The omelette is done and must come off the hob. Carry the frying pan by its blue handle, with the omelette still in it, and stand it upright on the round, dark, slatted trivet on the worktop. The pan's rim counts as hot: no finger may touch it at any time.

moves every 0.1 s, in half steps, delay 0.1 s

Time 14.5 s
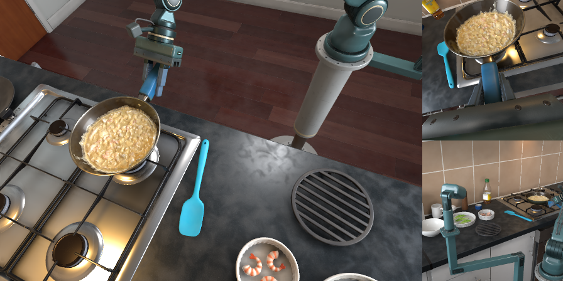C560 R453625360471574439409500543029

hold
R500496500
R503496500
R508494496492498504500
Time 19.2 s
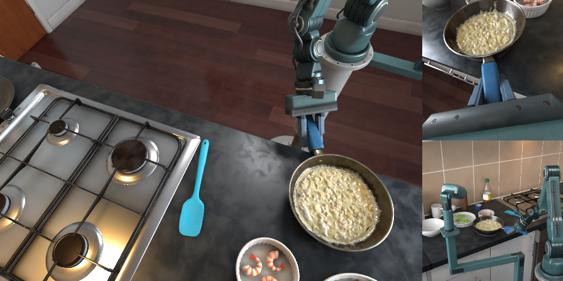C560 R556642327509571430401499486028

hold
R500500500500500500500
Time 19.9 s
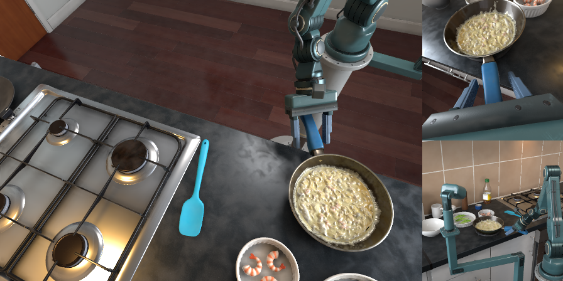C560 R556642327509572431401499486065

R500468497
R500448497
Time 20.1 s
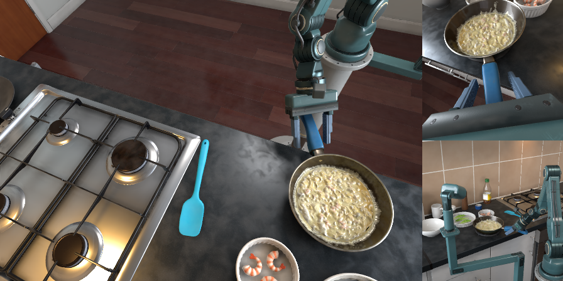C560 R556641327510572431401499485065

R501428498
R500410500
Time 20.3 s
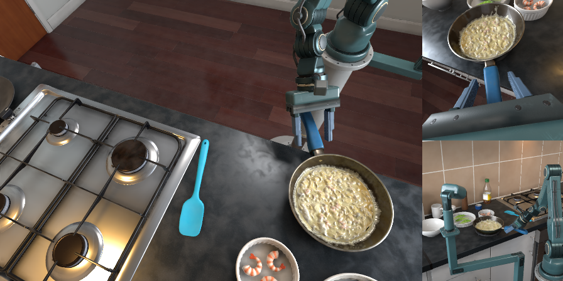C560 R556637327510573432401500485065

R500404500
R500408500
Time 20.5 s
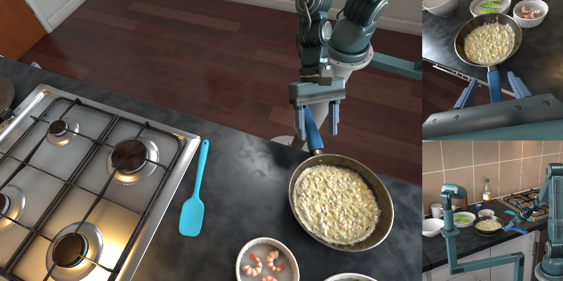C560 R556629327510573432401500485065

R500426500
R500448500
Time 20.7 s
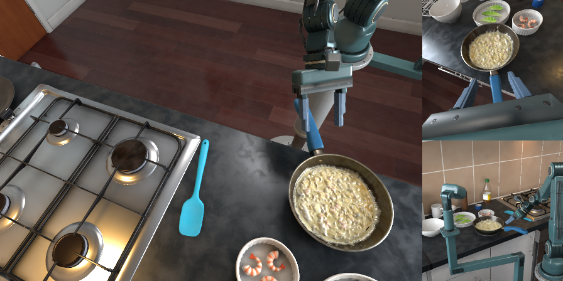C560 R556622327510573432401500485065

R500470500
hold
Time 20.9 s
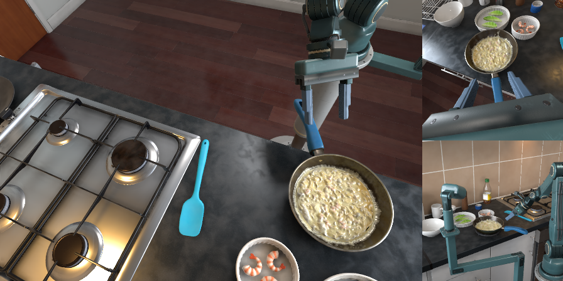C560 R556614327510573432401500485065

hold
hold
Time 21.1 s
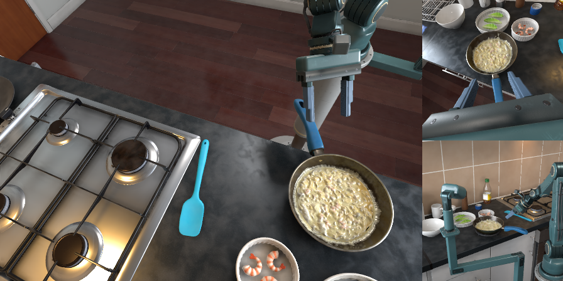C560 R556612327510573432401500485065

hold
hold
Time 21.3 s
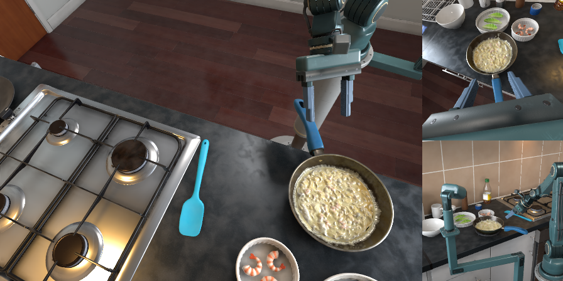C560 R556612327510573432401500485065

hold
hold
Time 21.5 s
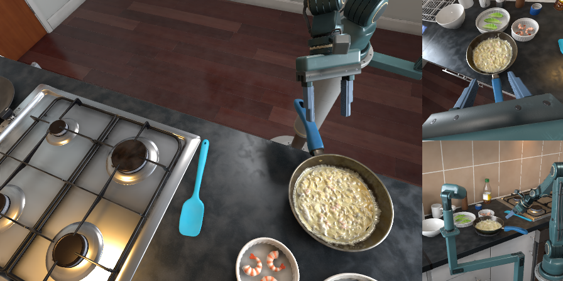C560 R556612327510573432401500485065

hold
hold
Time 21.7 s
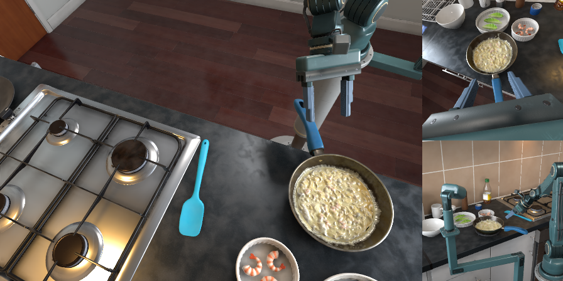C560 R556612327510573432401500485065

hold
